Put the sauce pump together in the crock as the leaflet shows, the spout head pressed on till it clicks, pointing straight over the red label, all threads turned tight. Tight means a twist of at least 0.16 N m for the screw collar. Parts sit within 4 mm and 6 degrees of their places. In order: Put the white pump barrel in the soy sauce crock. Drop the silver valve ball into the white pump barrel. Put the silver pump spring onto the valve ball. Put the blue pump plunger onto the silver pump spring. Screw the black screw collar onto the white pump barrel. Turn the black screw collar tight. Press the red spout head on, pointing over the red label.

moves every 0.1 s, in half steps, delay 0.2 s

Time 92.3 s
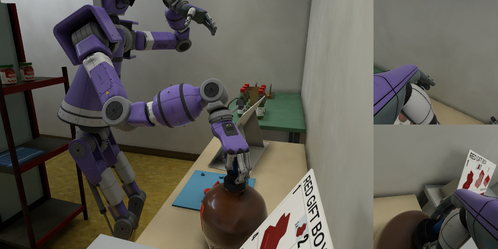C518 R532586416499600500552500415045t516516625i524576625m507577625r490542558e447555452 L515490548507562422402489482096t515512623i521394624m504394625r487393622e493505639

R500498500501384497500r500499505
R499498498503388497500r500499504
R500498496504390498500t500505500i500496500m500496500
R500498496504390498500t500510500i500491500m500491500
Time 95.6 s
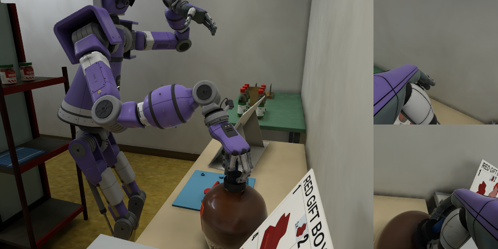C518 R532586415500600500548500412032t510523624i524570625m507570625r490543556e447554451 L515490548507563422402489482096t515512623i521394624m504394625r487393622e494505639

Rm500488496
Rt514524493i497488497m500492497
Rt505508499i499496499m500497499
Rt499500500i500501500m500501500
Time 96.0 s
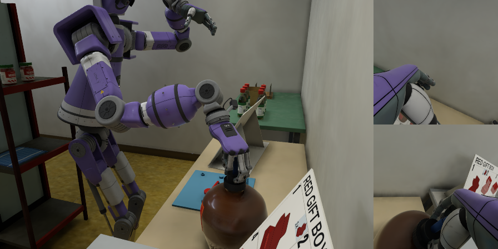C518 R532586415500600500545500411031t511523624i525571625m505569624r490543556e447555451 L515490547507563422402489482096t515512623i521394624m504394625r487393622e494505639

Rt499499500m500502500
Rt501499500i500502500m500502500
Rt501498500i500502500m500503500
Rt503494500i500506500m500506500r500499502
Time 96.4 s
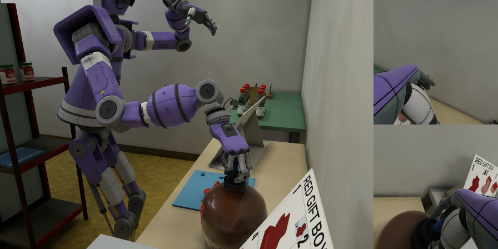C518 R532586416500600500545500411035t508521624i525572625m505570625r490543556e448555451 L515490548507563422402489482096t515512623i521394624m504394625r487393622e494505639

Rt505490500i499509500m501512500r500499505
Rt505492500i499506500m501509501r500497506
Rt504497500m501504500r500498506
Rm501499500r500499505
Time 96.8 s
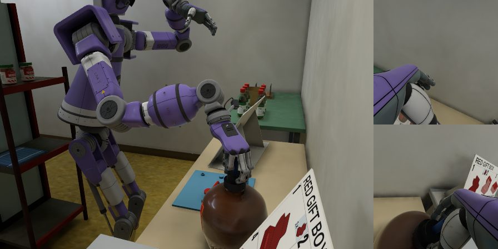C518 R532586416500600500545500410051t512514624i525579625m505579625r490542559e448555451 L515490548507563422402489482096t515512623i521394624m504394625r487393622e494505639

hold
R500498500r500500502
Rr500500501
R500494500r500500501
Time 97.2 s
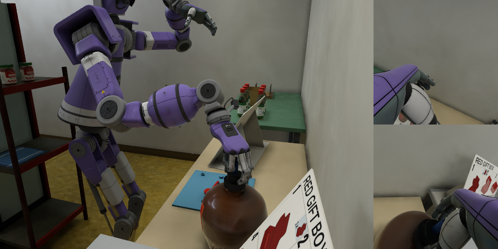C518 R532586416500600500545500410053t515513624i524580625m506580625r490540565e448555451 L515490548507563422402489482096t515512623i521394624m504394625r487393622e494505639

R500472500
R500446500i499501500m500501500
R501424502500502500500
R498420512501504502500
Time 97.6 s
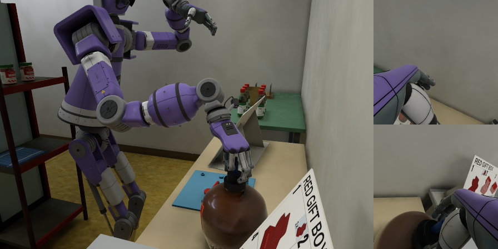C518 R532582416501600500544500410053t515513624i524580625m506580625r490540566e449553450 L515490548507563422402489482096t515512623i521394624m504394625r487393622e494505639

R493436544500506500500
R484468580500506500500
R481504599501508502500
R480526604501510502500
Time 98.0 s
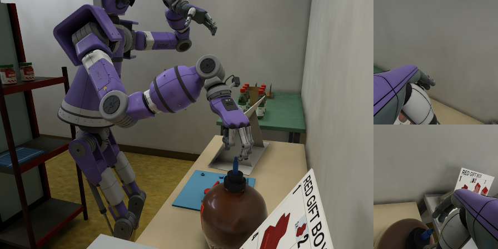C518 R531568421501600500542500409054t515513624i523581625m506581625r490540566e451552451 L515490547507563422402489482096t515512623i521394624m504394625r487393622e494505639

R482548596501510502500
R483564589501508502500e484540539
R484574580501506502500
R484580576500506500500
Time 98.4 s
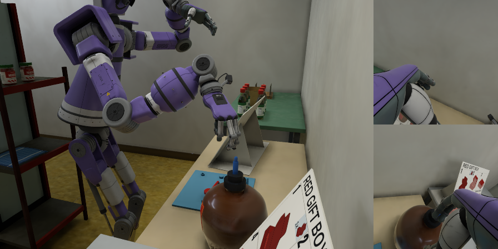C518 R527574441501600500536500407054t515513624i523581625m506581625r490540566e450560459 L515490548507563422402489482096t515512623i521394624m504394625r487393622e494505639

R484584572500506500500
R486586569500506500500
R488586566500506500500
R488588564501506502500
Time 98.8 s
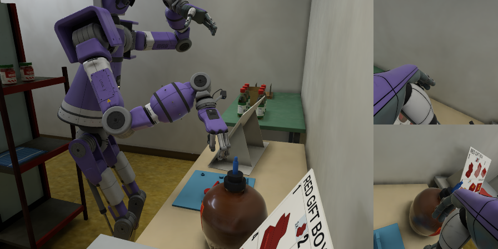C518 R524590457500600500531500405054t515513624i523581625m506581625r490540566e445568468 L515490548507563422402489482096t515512623i521394624m504394625r487393622e494505639

R488588559500506500500e484522539
R489588552500508500500
R492578538500508500500
R496558521500506500500
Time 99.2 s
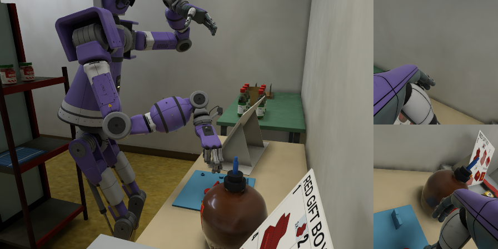C518 R521609470500600500527500404054t515513624i523581625m506581625r490540566e441573477 L515490548507563422402489482096t515512623i521394624m504394625r487393622e494505639

R497532508
R499512503
hold
hold
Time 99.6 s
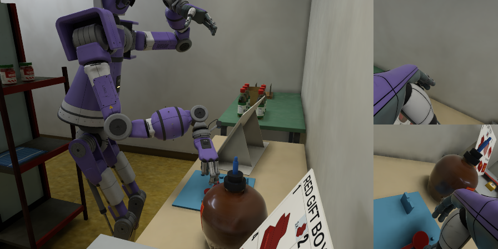C518 R520619474500600500523500403054t515513624i523581625m506581625r490540566e440574481 L515490548507563422402489482096t515512623i521394624m504394625r487393622e494505639

R500518500
R498538501500498500500
R496552502
R498552501t500502500i500497500m500498500
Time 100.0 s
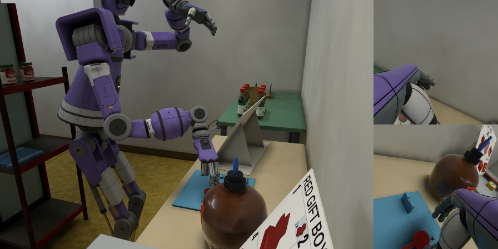C518 R520622474500600500524500403054t515513624i523581625m506581625r490540566e440575481 L515490548507563422402489482096t515512623i521394624m504394625r487393622e494505639

R501544502t501505500i500498500
R501532502t501513499i500494500m500495500r500500498
R500518500t500502500i500499500m500499500r500501500
Rt500498500r500500501
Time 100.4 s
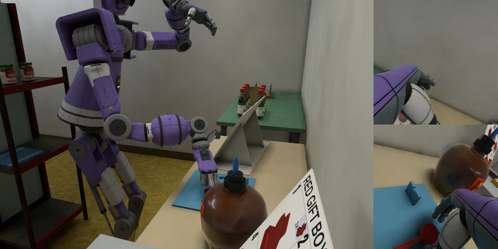C518 R520631474500600500524500403049t515516624i523579625m506580625r490540566e440575483 L515490548507563422402489482096t515512623i521394624m504394625r487393622e494505639

Rr500500501
Rt500501500i500497500m500497500
Rt500509500i500491500m500491500
Rt500512500i500488500m500489500
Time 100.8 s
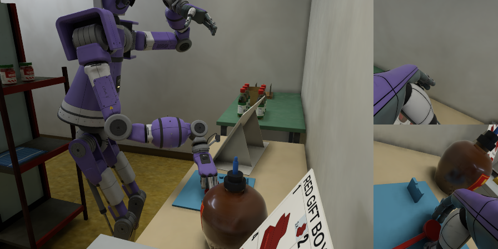C518 R520633474500600500524500403047t515516624i523578625m506579625r490540566e440575483 L515490548507563422402489482096t515512623i521394624m504394625r487393622e494505639

Rt500501500i500499500m500499500
Rt501511498i499496499m500498499r500500499
Rt503527491i499488496m499491496r500500497
Rt505541484i498479494m499482493
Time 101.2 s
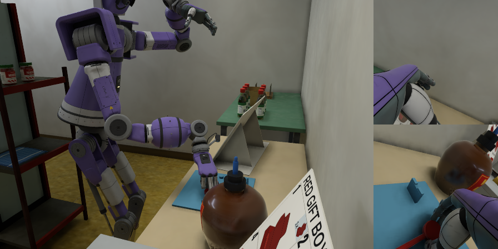C518 R520633474500600500524500403037t515521625i524572626m506572625r490540566e440575483 L515490548507563422402489482096t515512623i521394624m504394625r487393622e494505639

Rt504538484i498479493m499482493r500500497
Rt504538484i497476493m500479493r500500497
Rt504539483i497475492
Rr500500497
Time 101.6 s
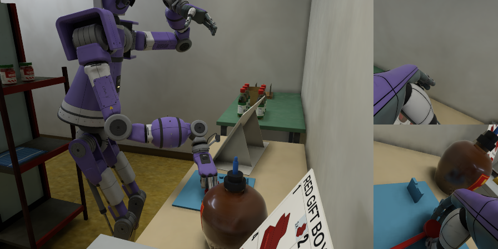C518 R520633474500600500524500403032t515525624i524572625m505571624r490540563e440575483 L515490548507563422402489482096t515512623i521394624m504394625r487393622e494505639

Ri497476493r500501497
hold
R500494500t504538484i497478494m499482493r500501497
R500470500500498500500
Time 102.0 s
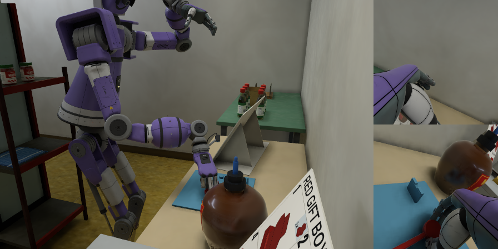C518 R520633474500600500524500403031t515525624i524571625m506570625r490541559e440575483 L515490548507563422402489482096t515512623i521394624m504394625r487393622e494505639

R500444500500496500500t504536486i497480494m499483494r500501498e496496480
R500424500500482500500t504535487m500484494e490492465
R500416500502468499500t504534487r500501499e484490457
R500412500503462501500t504533487i497481494e482488451
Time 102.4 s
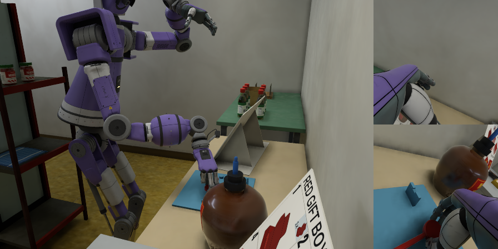C518 R520625474500600500527500404032t515525624i524571626m506570625r490542556e439574480 L515490548507563422402489482096t515512623i521394624m504394625r487393622e494505639

R500414500501460502500m499485494e488484451
R500414500501460502500e494482450
R502412499500460500500t504534487e497478451
R503418497502460499500t504535486i497480494m500484494
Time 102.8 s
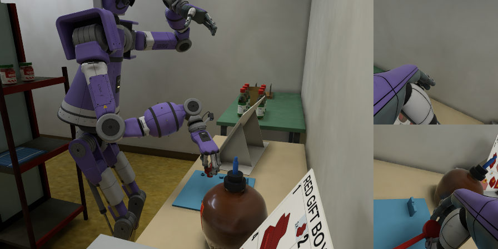C518 R520607474500600500552500415032t515524624i524572625m506570625r490543556e436571469 L515490548507563422402489482096t515512623i521394624m504394625r487393622e494505639

R504420490502460499500
R503428477501460502500
R507436465501460502500
R511446448503460501500t504536486i498479494
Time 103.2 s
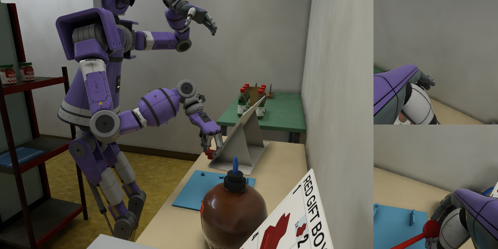C518 R520590473500600501574500433032t515524624i523572625m505570625r490543556e436566459 L515490548507562422402489482096t515512623i521394624m504394625r487393622e494505639

R514456436503462501500
R518458423502460499500
R517458417502460499500
R518458412502462499500
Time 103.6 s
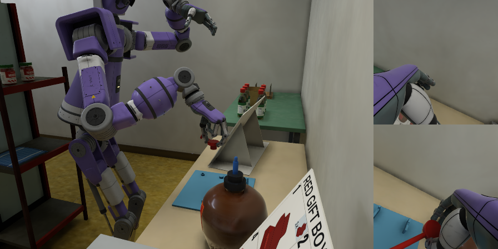C518 R523580462499600501590501457032t515524624i523572625m505570625r490543556e434557448 L515490548507562422402489482096t515512623i521394624m504394625r487393622e493505639

R520456407500462500500
R517464417500460500500
R515466422502460499500
R514472429502460499500
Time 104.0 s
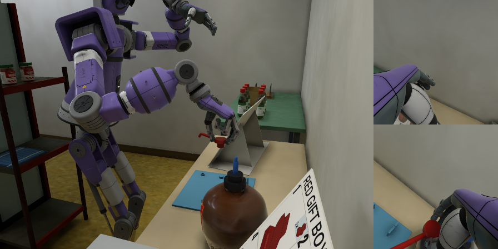C518 R527571444499600501599502483032t515524624i523572625m505570625r490543556e434546438 L515490548507563422402489482096t515512623i521394624m504394625r487393622e493505639

R514474436500460500500
R514480431500460500500
R516482424500462500500
R514490429500466500500
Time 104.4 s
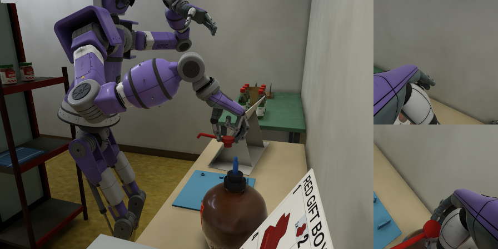C518 R530565429498600501599502512032t515524624i523572625m505570625r490543556e439538435 L515490548507563422402489482096t515512623i521394624m504394625r487393622e494505639

R511494443498472501500t503535486
R506498467497484499500
hold
hold
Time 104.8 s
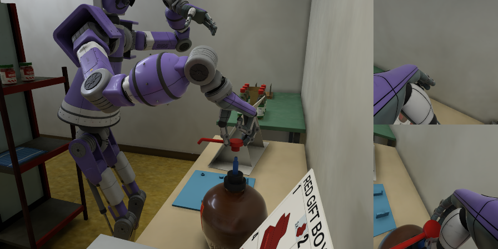C518 R532563416498600501594502534032t515524624i523572625m505570625r490543556e448532435 L515490547507563422402489482096t515512623i521394624m504394625r487393622e494505639

R500500500500500500500
hold
hold
R500514500503502501500
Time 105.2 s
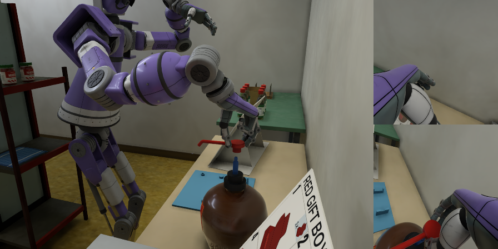C518 R532563415498600501594501535032t515524624i523572625m505570625r490543556e448532435 L515490548507563422402489482096t515512623i521394624m504394625r487393622e494505639

R499526498506502500500
R500530500
R500526500
hold
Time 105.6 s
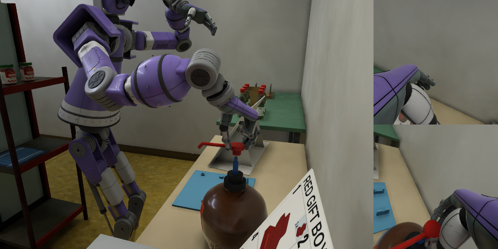C518 R532567415498600504594500534032t515524624i523572625m505570625r490543556e448533436 L515490548507563422402489482096t515512623i521394624m504394625r487393622e494505639

R499516498
Rt503536485i498478493m501484494
hold
R498514501
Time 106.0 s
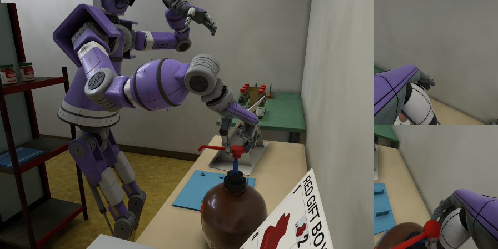C518 R533567415499600504594499534032t515525624i523572625m505570625r490543556e448533436 L515490548507562422402489482096t515512623i521394624m504394625r487393622e493505639

R497504499t503538484
R498494496
hold
R500500500
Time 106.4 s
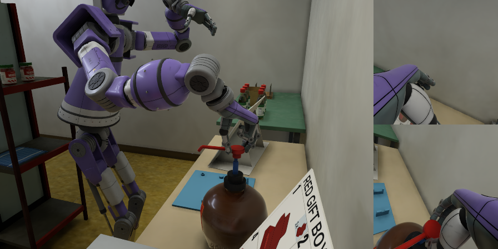C518 R533567415499600504594500534032t514524624i525571625m507571625r490543556e448533436 L515490548507563422402489482096t515512623i521394624m504394625r487393622e494505639

R500510500
R500516500t506537485m499483494
R500516500
hold
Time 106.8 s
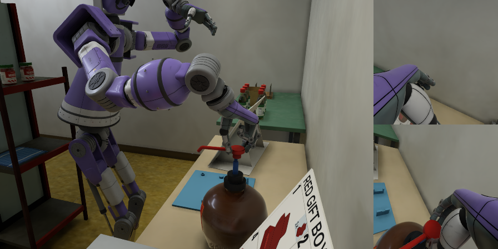C518 R533567415499600504594500534031t513525624i525571625m507571625r490543556e448533436 L515490548507562422402489482096t515512623i521394624m504394625r487393622e494505639

hold
hold
R498504501
R496494502t507537485
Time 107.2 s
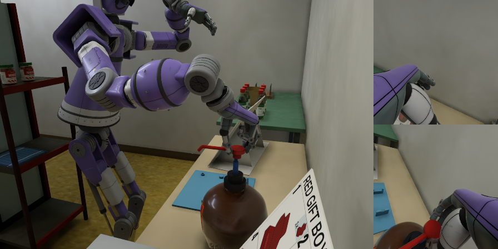C518 R533567415499600504594500534031t513524624i525571625m507571625r490543556e448533436 L515490548507562422402489482096t515512623i521394624m504394625r487393622e493505639

hold
R498500501
R499510503
R501518502
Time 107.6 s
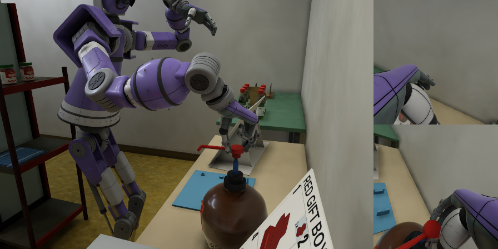C518 R532567415498600504594500534032t515524624i525571625m507570625r490543556e448533436 L515490547507563422402489482096t515512623i521394624m504394625r487393622e494505639

R500514500
hold
hold
hold
